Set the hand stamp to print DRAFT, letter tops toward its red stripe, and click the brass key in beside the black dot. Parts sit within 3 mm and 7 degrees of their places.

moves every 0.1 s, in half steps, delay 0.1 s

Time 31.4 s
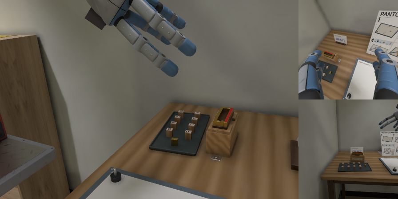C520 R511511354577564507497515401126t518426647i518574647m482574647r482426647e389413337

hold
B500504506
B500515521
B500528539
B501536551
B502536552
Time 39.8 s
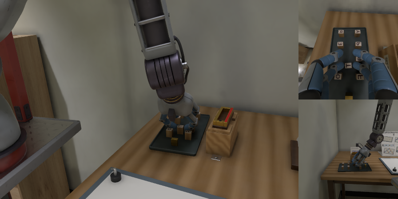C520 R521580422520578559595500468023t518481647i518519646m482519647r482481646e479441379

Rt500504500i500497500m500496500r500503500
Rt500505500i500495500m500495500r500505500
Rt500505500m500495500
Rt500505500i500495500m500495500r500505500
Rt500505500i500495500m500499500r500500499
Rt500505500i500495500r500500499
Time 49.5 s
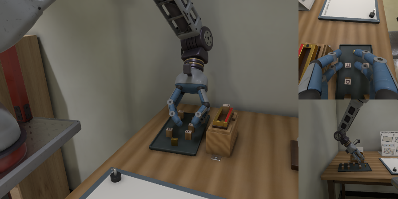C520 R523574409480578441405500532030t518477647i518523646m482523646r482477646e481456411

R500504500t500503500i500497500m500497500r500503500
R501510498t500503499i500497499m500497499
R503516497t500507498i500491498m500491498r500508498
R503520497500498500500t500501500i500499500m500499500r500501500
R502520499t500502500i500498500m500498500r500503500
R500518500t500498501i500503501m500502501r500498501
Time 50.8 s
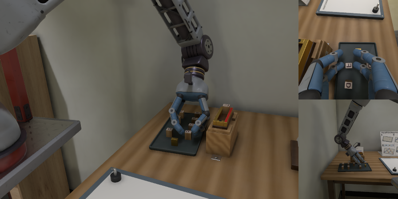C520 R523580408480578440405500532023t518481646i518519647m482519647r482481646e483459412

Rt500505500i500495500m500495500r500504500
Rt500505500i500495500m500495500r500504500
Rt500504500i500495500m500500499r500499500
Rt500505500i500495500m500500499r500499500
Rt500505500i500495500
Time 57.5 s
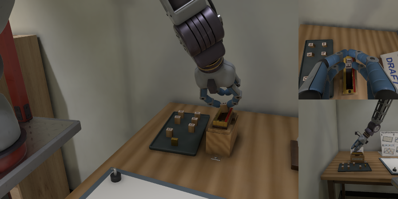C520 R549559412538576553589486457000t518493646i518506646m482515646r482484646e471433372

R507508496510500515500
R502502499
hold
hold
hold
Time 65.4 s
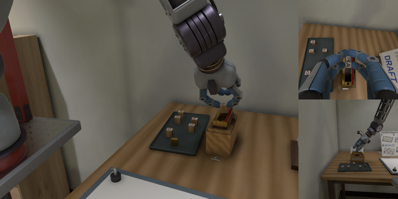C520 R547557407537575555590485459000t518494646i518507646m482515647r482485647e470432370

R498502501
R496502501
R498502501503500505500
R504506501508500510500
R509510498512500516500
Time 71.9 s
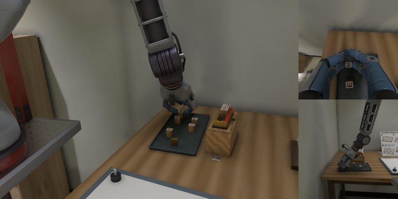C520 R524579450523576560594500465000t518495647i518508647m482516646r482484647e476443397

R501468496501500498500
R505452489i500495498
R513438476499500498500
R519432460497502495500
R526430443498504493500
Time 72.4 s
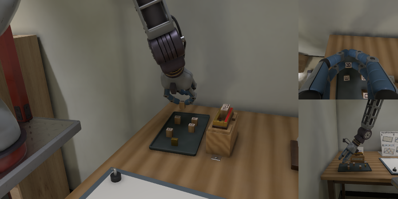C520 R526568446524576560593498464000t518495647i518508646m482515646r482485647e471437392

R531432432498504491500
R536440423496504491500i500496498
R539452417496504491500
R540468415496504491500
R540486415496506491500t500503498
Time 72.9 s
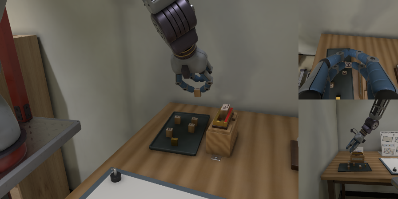C520 R536551424533575557591489461000t518495646i518508646m482515646r482485647e461427377

R538498421496506493500
R533506430496504493500
R528508441496502493500t500502499
R523510454495502495500
R514508471497502497500
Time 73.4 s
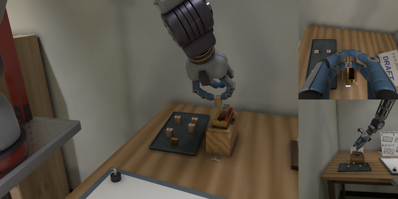C520 R544552406540575553589482458000t518495646i518508646m482515646r482485647e464429369

R506508485
hold
hold
hold
R500504500499502498500
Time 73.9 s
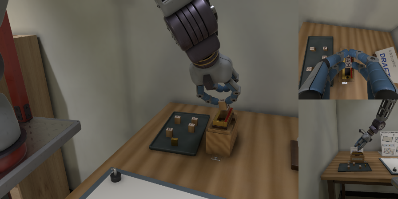C520 R545553405541575552589481458000t518495646i518508646m482515646r482485647e465429369

R502510501
R502514501498500499500
R502514501
R500512500i500497498
R500514500
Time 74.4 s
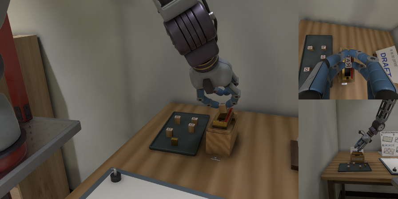C520 R546556405542575551588480458000t518495646i518508646m482515646r482485647e466430369

R500510500
R498506499
R496500501i500496499
R495500503
R499502502503500503500
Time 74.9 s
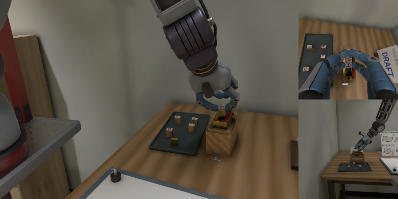C520 R545558405542575551588480458000t518495646i518508646m482515646r482485647e468431369

R504506499508500508500
R509510496512500516500
R509510496513500520500
R507508496508500515500
hold
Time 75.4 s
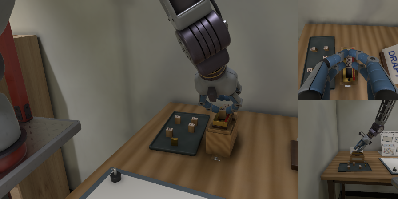C520 R546560404533575557590494457000t518495646i518508646m482516646r482485647e472434367

hold
hold
R502502501503500505500t500500499i500498499m500496498r500504498
R504504499504500507500t500492500i500506500m500500499r500499499
Rt500484501i500514501m500506500r500494500
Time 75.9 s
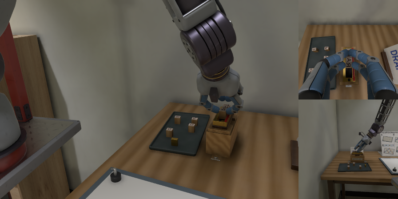C520 R547560404531575559590497457000t518494646i518508646m482516646r482485646e473435367

R500498500501500502500t500483501i500516501m500507501r500492501
R500492500m500507501
R500488500m500504500r500496500
R500480500t500499500i500502500
R497476503
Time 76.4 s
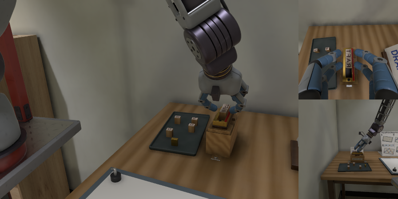C520 R547559404529575559590499456032t518476647i518524647m482523647r482477647e473435366

R488478513500498500500t500501500i500499500
R477484525
R467496539498498501500
R458510547498498501500
R455528550498496501500
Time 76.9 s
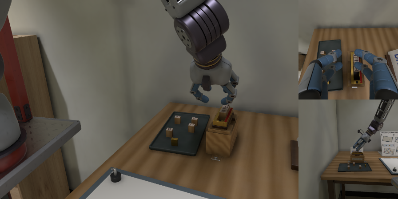C520 R541555411528576559591499458030t518477647i518523647m482523646r482477646e468431369

R455540550
R458548547498498501500
R462550539498498501500
R474552528
R485546519
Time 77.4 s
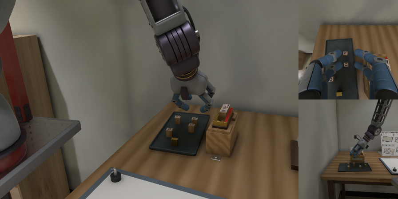C520 R530567422526577558592499460030t518477647i518523647m482523646r482477646e470433377

R492536508
R498524501
R500512500
hold
hold
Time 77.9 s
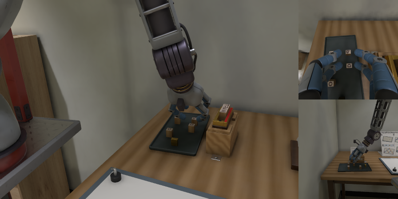C520 R529573424526577558592499460030t518477647i518523647m482523646r482477646e476438380

hold
R501504498t500503500i500497500m500497500r500503500
R501510498t500503499i500496499m500497499r500503499
R502516499t500507498i500490497m500491498r500509498
R502520499t500501500i500499500m500498500r500502500
R501520498t500502500i500497500m500498500r500503500
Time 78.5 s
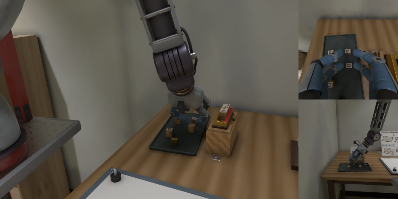C520 R529576424526577558592500460019t518482646i518517645m482518645r482482645e477439380

R500518500t500498501i500503501m500502501r500498501
R500514500i500502501
R500508500
hold
hold
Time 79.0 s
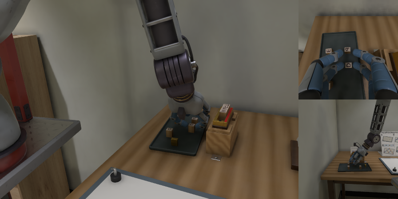C520 R529580424526577558592499460023t518481646i518519647m482519646r482481646e481442380

hold
Rt500503500i500496500m500498500r500503500
Rt500505500i500495500m500496500r500504500
Ri500494499
Rt500505500i500494499m500496500r500504500
Rt500505500i500495500m500496500r500504500
Rt500505500i500496500m500501500r500499500
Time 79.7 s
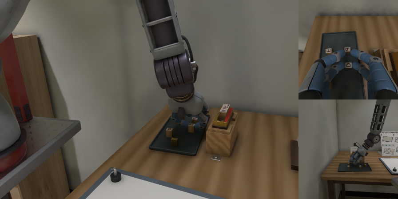C520 R529579424526577558592500460010t518487646i518513646m482516647r482484647e481442380

Rt500505500i500496500r500499500
Rt500505500i500495500
Rt500505500
Ri500495500
Rt500503498i500496498m500495498r500506498
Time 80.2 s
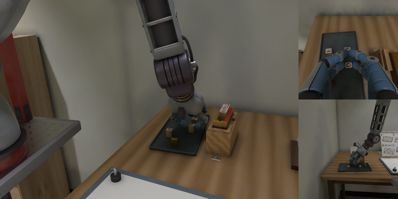C520 R529579424526577558592500460000t518494647i518508647m482517646r482483647e481442380

Rt500502500i500498500m500499500r500502500
R500496500i500497500
R500486500t500504499i500494498m500496499r500504499
R501468496t500504498i500493497r500505498
R505450491t500505497i500492496m500494498r500506498
R512438478499500496500t500505498
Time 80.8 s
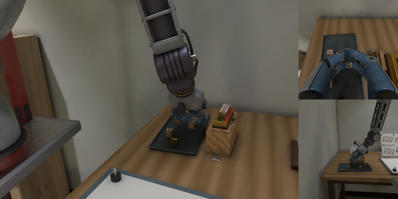C520 R529575423526577558592499460000t518494647i518506647m482516646r482485646e478440380

R522434466496502493500i500493497
R529432454494502490500
R535432447495502488500
R536442444495502486500t500504498
R536456445495504488500i500494498
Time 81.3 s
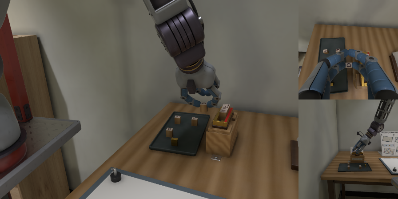C520 R537557412533577555590490459000t518494647i518506647m482516646r482486646e466430373

R532476453494504490500
R525494461494502490500
R518504474i500494497
R510506486497500497500t500503498
hold
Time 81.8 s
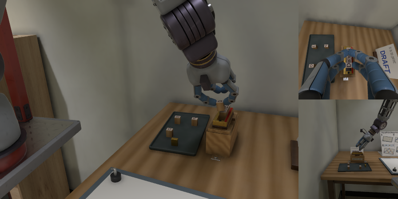C520 R543553402540576551589482457000t518494647i518507647m482516646r482486646e463428368

R500502500
R500502500
Ri500495497
Ri500496498
Rt500503498
R500502500501502498500
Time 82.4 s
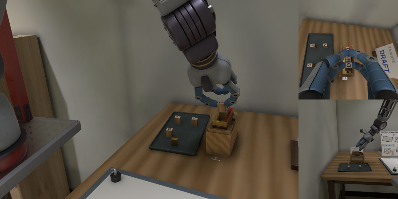C520 R544554401541576551589481458000t518494646i518506646m482516646r482486646e464428368

R500506500
R500510500499500498500
R500514500
R500516500
R500516500
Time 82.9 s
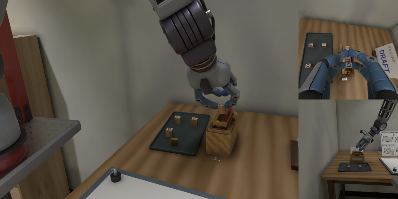C520 R544555401542576550588479457000t518494646i518506646m482516646r482486646e465429368

R500510500
R500506500
R498502501i500496498
R495502503
R497502503502500501500t500502498
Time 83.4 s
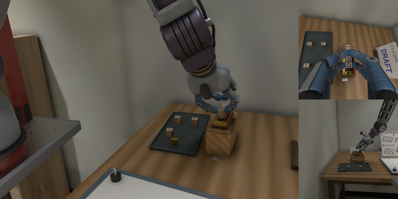C520 R544558401542576550588480457000t518494646i518506646m482516646r482486646e467430368

R502504501507500506500t500502499
R505506497509500513500
R509510496514500518500
R509510496512500518500
hold
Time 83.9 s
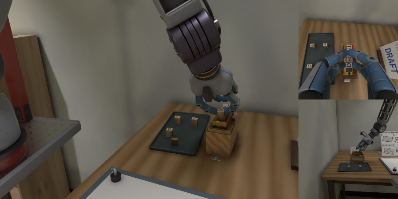C520 R544559402536575555589489456000t518493646i518506646m482516646r482486646e470433366

hold
hold
hold
R502502501503500505500i500497499
R504502499504500507500t500497500i500502500m500498499r500502499
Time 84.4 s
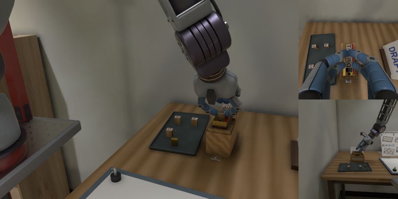C520 R545560401533575557590494456000t518493646i518506646m482516646r482486646e472434366

Rt500487501i500513501m500503500r500496500
R500500500501500502500t500482500i500519501m500506500r500492500
R500496500t500485500m500507500r500492500
R500488500t500493500m500505500
R500480500i500503499
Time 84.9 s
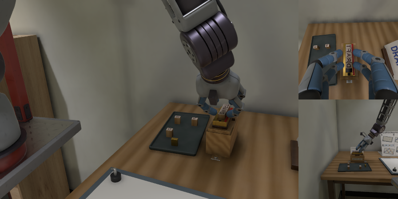C520 R545560401530575559590499456032t518476646i518523647m482522646r482479646e472434365

R496476501
R483478502500498500500t500501500
R467484506498496501500i500499500
R452498508498494501500
R441512511498494501500t500501500
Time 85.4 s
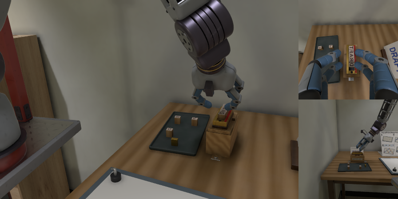C520 R542555402529576558590499457033t518476647i518524646m482523646r482477646e468431365

R433532511497494503500t500501500i500499500
R428542512497494503500
R428550512497494503500
R433550511498494501500
R446550508498494501500
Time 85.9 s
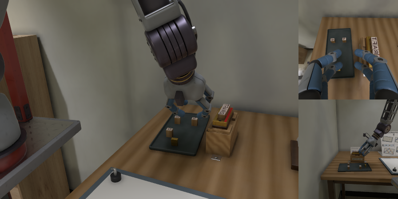C520 R524563405524578558592499462031t518477646i518523646m482523646r482477646e466430367

R461546506
R476536504499498502500
R489524501499498502500
hold
R500504500
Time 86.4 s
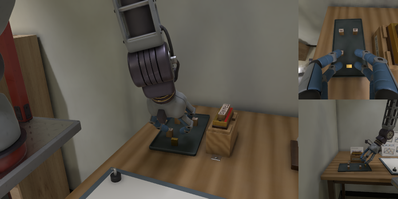C520 R515574406522579558594500465031t518477646i518523646m482523646r482477646e472434368

hold
hold
R500504500t500501500i500499500m500499500r500501500
R501510498
R499514498t500504499i500495499m500495499r500506499
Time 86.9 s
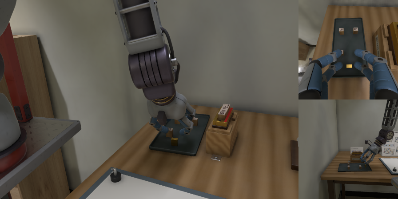C520 R515575406521579558594500465030t518477646i518523646m482523646r482477646e473435369

R499518496t500501500i500499500m500500501r500501500
R501518498
R500518500t500504500i500495499m500495499r500505499
R500512500t500500501i500500501m500498500r500501501
R500508500t500502499i500496499m500495498r500504499
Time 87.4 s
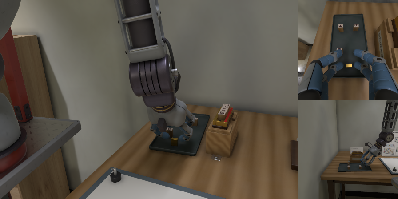C520 R514579405521579558594500465025t518480646i518520646m482522647r482480646e477438368

Rt500499501i500501501m500501501r500498501
Rt500499500
Rt500499501
Rr500499500
Rt500502500i500498500m500498500r500502500
Rt500506500i500495500m500494500r500505500
Ri500495500r500505500
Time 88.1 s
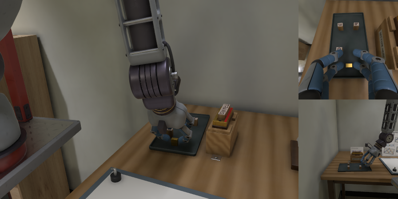C520 R514580405521579558594500465022t518481647i518519647m482519647r482481647e478439368

Rt500506500i500495500m500494500r500505500
Rt500506500i500494500m500497500r500506500
Rt500506500i500494500m500499500r500501500
Rt500506500i500494500m500499499r500500499
Rt500506500i500494500
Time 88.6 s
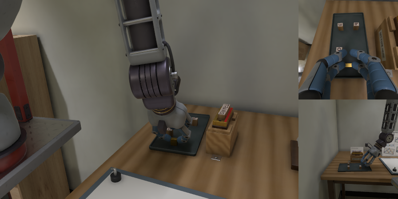C520 R514580405521579558594500465004t518491647i518510647m482516648r482485648e478439368

Ri500494500
Rt500503498i500495498m500492498r500508498
Rt500506495i500490494m500487495r500514495
R502490499500502500500t500502498i500496497m500493498r500508498
R505480497501502498500i500497498
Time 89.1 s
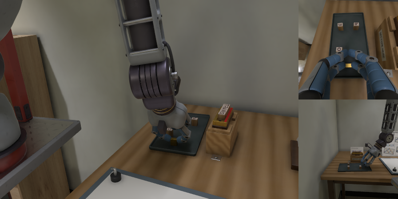C520 R514580405521579558594500465000t518494646i518506646m482514647r482485647e478439368

R516462496499502496500
R529448491500502494500
R545438487500504492500
R556436484499506489500
R562434486499506487500
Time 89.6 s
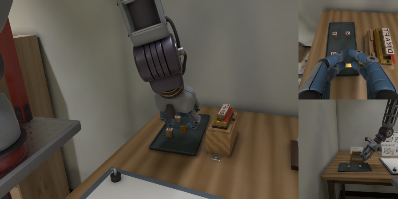C520 R522568403527578557592495462000t518494646i518507646m482515647r482485647e470432367

R564438484500506485500
R562448484497506487500
R556460484497506489500
R547478488497506489500
R536494491498504491500
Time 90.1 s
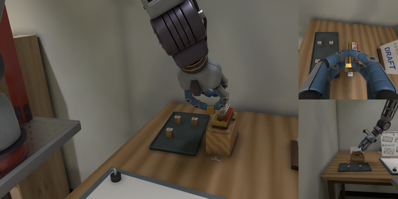C520 R538554399539575554589484458000t518494646i518507646m482515647r482485647e462427366

R519504497
R509504498
hold
hold
hold
R502504501500502500500
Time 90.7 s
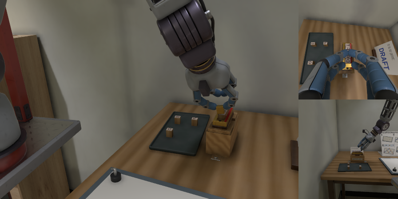C520 R542554398542574553588481457000t518494646i518507646m482515647r482485647e464429365

R502508501501504498500
R502514501
R501516502
R501516502
R501512502
